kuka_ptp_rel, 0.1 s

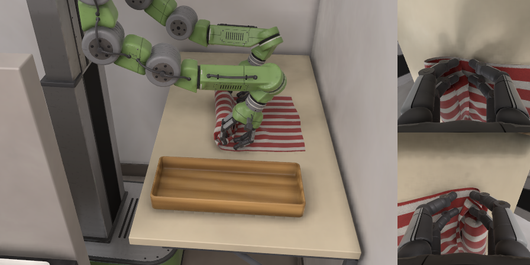R joints -8 -1 53 35 126 145 -50, 426 -135 823, -42 -1 -91, -91 -2 42, 22, tips 18 -20 147, 18 19 147, -18 19 146, -18 -18 147. L joints -7 2 40 49 117 156 -58, 423 144 821, -42 -1 -91, 91 2 -42, 17, tips 18 16 146, 18 -17 147, -18 -17 147, -18 17 146. Torso joints 763. Base. Camera 462 -1196 1655, -11 79 -60, 99 12 -1

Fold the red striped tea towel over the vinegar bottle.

R: PTP_REL {A1 -0.01, A2 -2.29, A3 2.94, A4 1.58, A5 -0.76, A6 0.89, A7 -0.62}
R: GRIP(47.8)
R: SET_thumb({thumb_x 0.0, thumb_y -1.8, thumb_z 0.4})
L: PTP_REL {A1 0.14, A2 -1.50, A3 1.93, A4 0.88, A5 -0.44, A6 0.72, A7 -0.78}
L: GRIP(44.4)
L: SET_thumb({thumb_x 0.0, thumb_y 2.9, thumb_z -0.7})
